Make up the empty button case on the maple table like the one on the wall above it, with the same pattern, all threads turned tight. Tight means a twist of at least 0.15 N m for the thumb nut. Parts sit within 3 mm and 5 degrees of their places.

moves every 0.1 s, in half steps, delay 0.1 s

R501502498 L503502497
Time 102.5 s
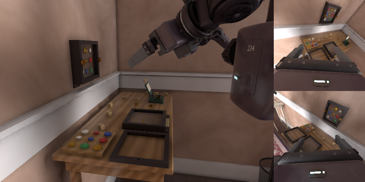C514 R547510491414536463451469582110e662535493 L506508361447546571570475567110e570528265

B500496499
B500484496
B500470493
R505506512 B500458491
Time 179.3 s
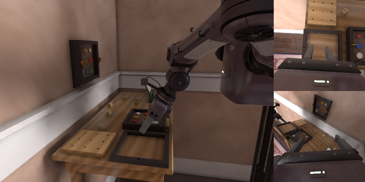C514 R558510529413536467456469584110e673535525 L505575394451586512523500597039e544488320

L475538418498494499500
L485562447
L492566475e516536485
L498552490
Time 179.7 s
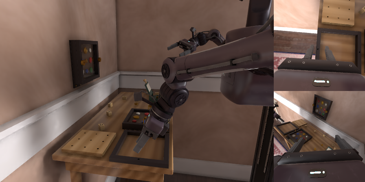C514 R558510529413536467456469584110e673535525 L500585379451587509520500598039e557501306

L500534497
hold
hold
hold
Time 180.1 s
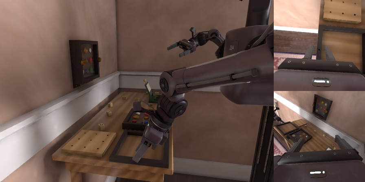C514 R558510529413536467456469584110e673535525 L499590379451587509520501598039e557505306

L504514498
L507524495
L505522497503498500500
L501516498
L501510498500500500500
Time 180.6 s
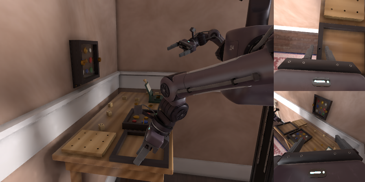C514 R558510529413536467456469584110e673535525 L500593379451587510519500598039e557506305

hold
hold
hold
L500502500500500500461
hold
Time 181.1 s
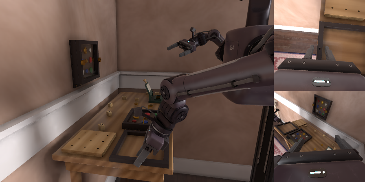C514 R558510529413536467456469584110e673535525 L500594378451587510519500598039e557506306

hold
hold
hold
hold
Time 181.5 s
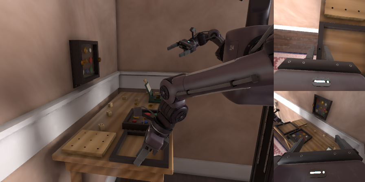C514 R558510529413536467456469584110e673535525 L500594379451587509519500598024e556506306

hold
hold
L501492498
L501474498502500501500
L502450501
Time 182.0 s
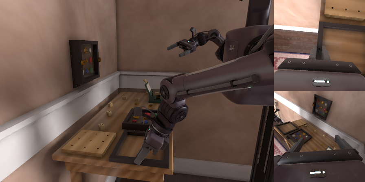C514 R558510529413536467456469584110e673535525 L500594378451587509519500598018e557506306

L503432503506500500500
L504424520
L506432545
L508456573503500500500e437452552
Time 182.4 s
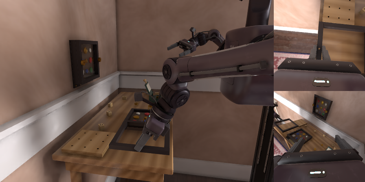C514 R558510529412536467456469584110e673535525 L501580380451587511519499598018e559503305

L510482593e421446577
L513496598
L513500598
L513500598
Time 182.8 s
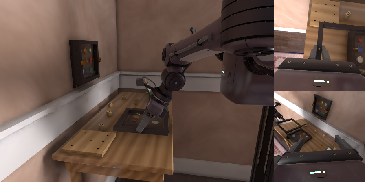C514 R557511529413536467456469584110e673535525 L502574398451587511519499598018e542493321

L515500597
L516500598e461474607
L515500597e477456610
L513500593e488464600
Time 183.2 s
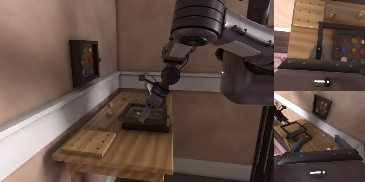C514 R558510529413536467456469584110e673535525 L505575420451587511519499598018e529489345

L512504579e492486580
L510512556
L504520530
L502520510
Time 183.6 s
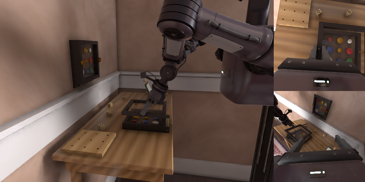C514 R558511529412536467456469584110e673535525 L507576438451587511519499598018e526486365

L502510501
hold
hold
L503500500503500500500
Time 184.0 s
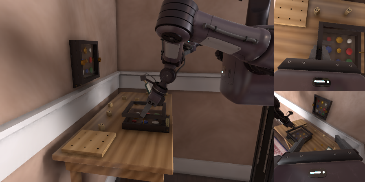C514 R558510529413536467456469584110e673535525 L507578439451587511519498598018e525488367

L503502500506500500500
L503504500
L504506498
L503506500503502500500
L503506500
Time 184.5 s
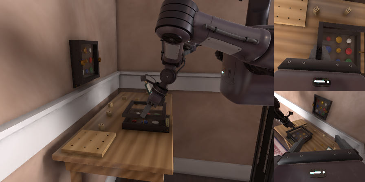C514 R558510529413536467456469584110e673535525 L507579440451587512519497598018e525488367

L501506498503500500500
L501506498
L501506498
L501504498
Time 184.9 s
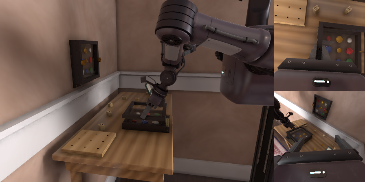C514 R558510529413536467456469584110e673535525 L507581440452587513520496598018e525489367

hold
hold
L501510498
L501522498
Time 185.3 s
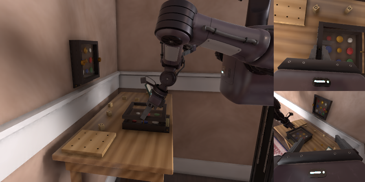C514 R558510529413536467456469584110e673535525 L507581440452587513520496598018e525489367

L503526500
L503522500
L504514498
hold
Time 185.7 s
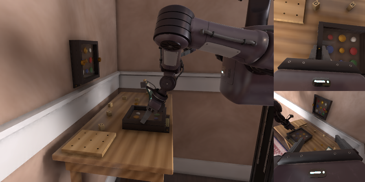C514 R558511529413536467456469584110e673535525 L507586440452587513520496598018e524492368

L501502498
hold
R498504496498500499460 L501502498500500500516
R485512493492502493460
R469522487486504488460
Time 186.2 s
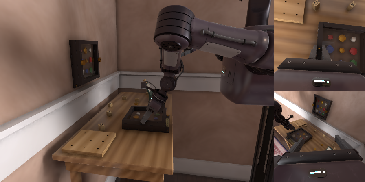C514 R557511529413536467456469584110e673535525 L507586440451586513520496598018e524493368

R454534479482504482500
R446540474478506476500
R441544473477508475460
R443548472477508475460e449468554
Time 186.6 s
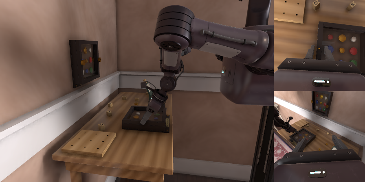C514 R548517525417543464455487589084e668529532 L507586440452586513520496598034e524493368

R447552470479510472465
R451554468482512472500 L501498498
R456558468485514471500 L500484497
R459560471489516470500 L501466493
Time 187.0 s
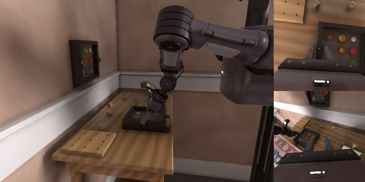C514 R535528519425554462462511592034e657522542 L507586440452587513520496598034e524493368

R464564472492518469500 L497446482e513456472
R470566474493520471500 L493434468500502500500
R473566479498522472500 L489434446498506499500
R479568485502524473500 L484444426497506500500
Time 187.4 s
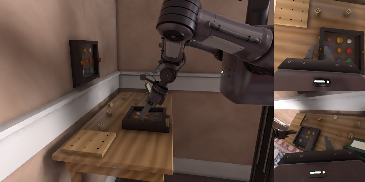C514 R527542513434568467479525594034e644514550 L506575436452586514521496598034e526486361

R484568489504524474500 L481454415499506502500
R490566497507526477500 L480460412499508502500
R495564506511528478500 L480462412497508500500
R497560513514528480500 L479462414497508500500e558498405
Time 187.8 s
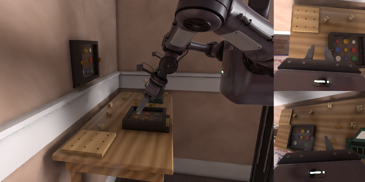C514 R523557511444581480502525597034e629510554 L502564419452586515526497597034e534483338

R500556521516530485500 L479462416497506500500
R502554528517530486500 L484466420497506500500
R505556534519528490500 L486474433499506502500
R507564535519526493500e453494497 L489480451500504500500
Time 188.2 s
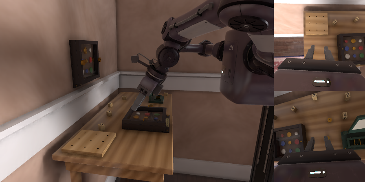C514 R522569516453588502526512596034e616508555 L498555401453587516531499595034e547485319

R506576526515520495500 L495490475
R503580515510510498500 L499498492
R502568507
R502544501
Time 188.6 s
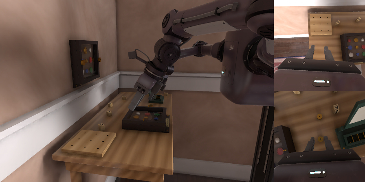C514 R523585521458589518540500592034e608509554 L496552394453587517533499594034e552488313

R501520498
R504508498
hold
hold
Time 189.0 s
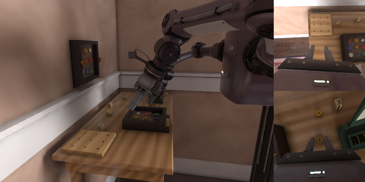C514 R523591522458589518540500592034e608510554 L496552394453587517533499594034e552488313

hold
hold
hold
R501502498
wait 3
R502510501
R500520503
R500522503
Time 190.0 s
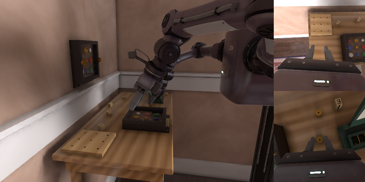C514 R523592522458589518540500592034e608511554 L496552394453587517533499594034e552488313

R500518500
hold
R501504498
hold
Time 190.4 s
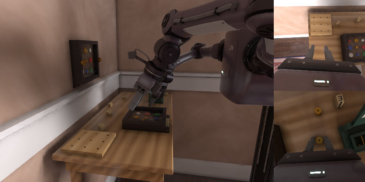C514 R523595522458589518540500592034e607511554 L496552394453587517533499594034e552488313

hold
R503502500500502500466
hold
hold
hold
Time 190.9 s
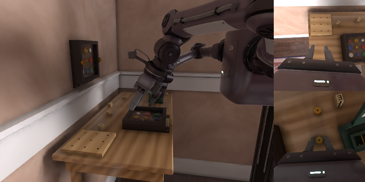C514 R523595522459589519541500591034e607511554 L496552394453587517533499594034e552488313

hold
hold
R501498498
R501480498
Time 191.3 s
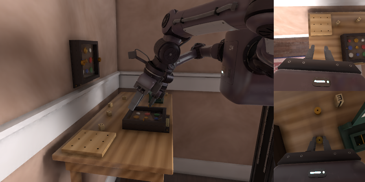C514 R523595522459589519541500591023e607511554 L496552394453587517533499594034e552488313

R501458498
R501432496500498500500
R496418486500496500500
R491430455500490500500e468470494
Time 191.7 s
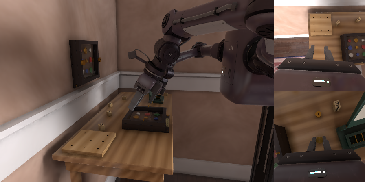C514 R523586522458589518540500592023e609510554 L496552394453587517533499594034e552488313

R484454420500482500500
R478478400500476500500
R479496390500472500500
R480502388500472500500
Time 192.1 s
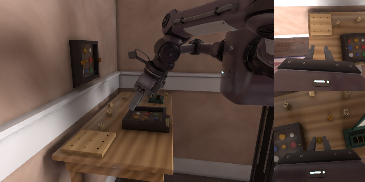C514 R520575507456589513528500596023e598505552 L496552394453587517533499594034e552488313

R480502391500474500500
R480500391500474500500e416484457
R479500390500472500500e420480449
R480502391499472502500e425484443
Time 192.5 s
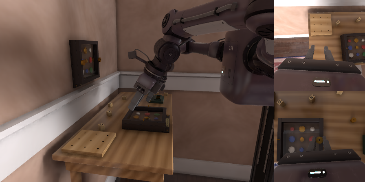C514 R515575483455589504508500600023e579503544 L496552394453587517533499594034e552488313

R480502391499474502500
R480500391499474502500
R482502392500474500500
R482504401500474500500
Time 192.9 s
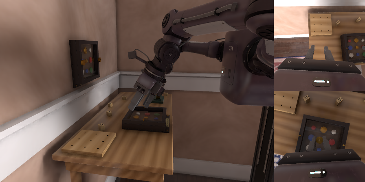C514 R510575458455589495488500599023e563501530 L496552394453587517533499594034e552488313

R485508413499478502500
R493520444497486500500
R498526475
R500518494500498500500
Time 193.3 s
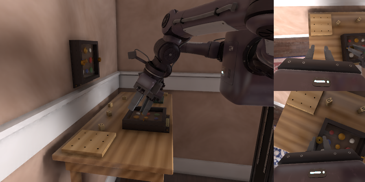C514 R507577440457589488472500596023e554503518 L496552394453587517533499594034e552488313

hold
hold
R503502500
hold
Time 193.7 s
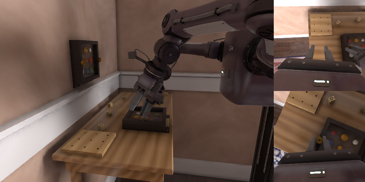C514 R507579439457589487471500596023e553504517 L496552394453587517533499594034e552488313

R502506504
R502508507
R502510504
R502510501
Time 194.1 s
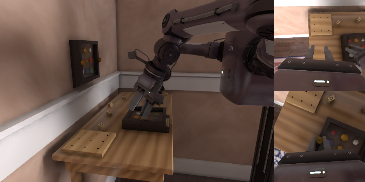C514 R507580439457589487472500596023e553505518 L496552394453587517533499594034e552488313

R502512501e502494501
R503512503e502492501
hold
R502502501
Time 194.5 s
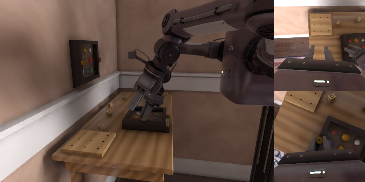C514 R507583439457589487471500596023e553505518 L496552394453587517533499594034e552488313

hold
hold
hold
hold
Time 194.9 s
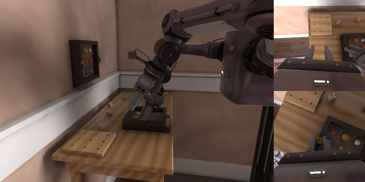C514 R507583439457589487471500596023e553505518 L496552394453587517533499594034e552488313

R502502504
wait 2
R502504504499500502511
hold
R502504504500500500500
hold
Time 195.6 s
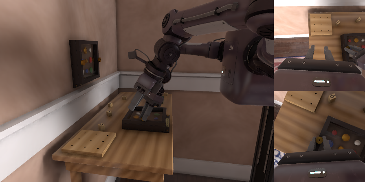C514 R507583439456589487471500596023e554505518 L496552394453587517533499594034e552488313

hold
hold
R503490503
R502470504
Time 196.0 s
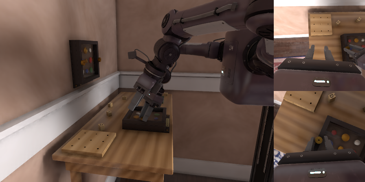C514 R507583439457589487471500596034e554505518 L496552394453587517533499594034e552488313

R499462523500504500500
R497468556500512500500
R497480584499520502500
R495494601499522502500
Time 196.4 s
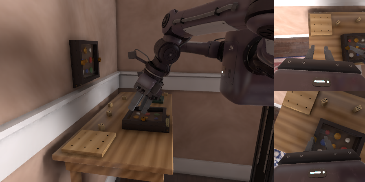C514 R506575447456589490477500597034e557502522 L496552394453587517533499594034e552488313

R494500608500522500500
R493502610502524501500
R493502607502524501500e555496547
R494502605500524500500e556494543
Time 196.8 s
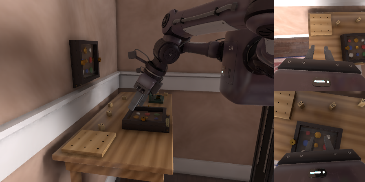C514 R504575471454589498495500600034e568503535 L496552394453587517533499594034e552488313

R494502608500524500500e555494537
R494502608502524501500
R494502608502524501500
R493500607500524503500
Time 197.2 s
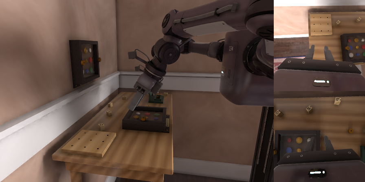C514 R502575495454588506513500599034e581503544 L496552394453587517533499594034e552488313

R494502605499524502500
R494502605500524500500
R494508605502522501500
R495520601502522501500e526502509
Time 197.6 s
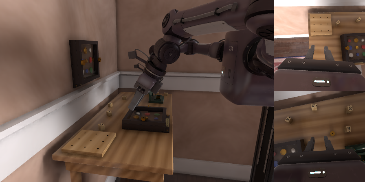C514 R500575518455588514531501595034e591505549 L496552394453587517533499594034e552488313

R498540582502518501500e513506506
R498562548502512501500e503510500
R500570521
R499552504
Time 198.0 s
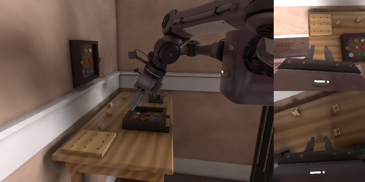C514 R499586534457588520541500591034e595507551 L496552394453587517533499594034e552488313

R501530498
R503512497
hold
hold
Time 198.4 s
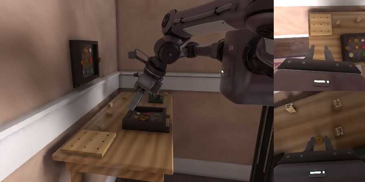C514 R499591534456588520541500591034e594510551 L496552394453587517533499594034e552488313

hold
hold
hold
R500500497
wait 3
R503510500
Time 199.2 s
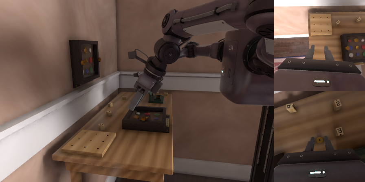C514 R499591533456588520541500591034e594510551 L496552394453587517533499594034e552488313

R503520500
R503522500
R503520500
hold
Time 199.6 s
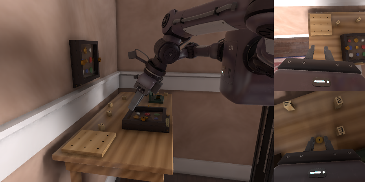C514 R499595534456588520541500591034e594510551 L496552394453587517533499594034e552488313

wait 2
R501500498500500500466
hold
R500502500
hold
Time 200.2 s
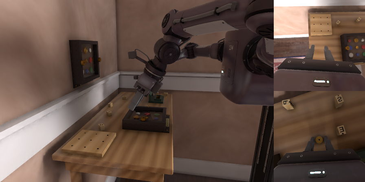C514 R499595534457588520541500591034e593511550 L496552394453587517533499594034e552488313

hold
hold
R501498498
R501480498
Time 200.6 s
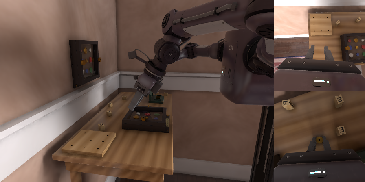C514 R499595534457588520541500591023e593511550 L496552394453587517533499594034e552488313

R501456498
R504430495
R506416484500498500500
R518430452500490500500
